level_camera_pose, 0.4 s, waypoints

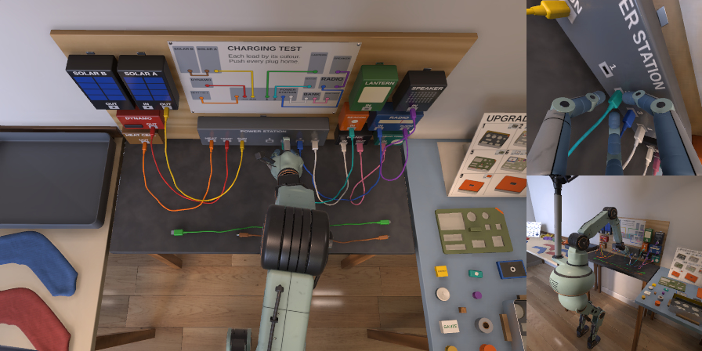R 75 1029 475, -1 59 81, 87 -40 29, 30, tips 0 -24 147, 19 11 147, -20 12 147. Base. Camera 1877, 1 94 35, 100 -1 0
R519757369499559581587460529030t500500500i500500500m500500500 B500500500

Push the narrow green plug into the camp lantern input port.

R519755365505559581589460524030
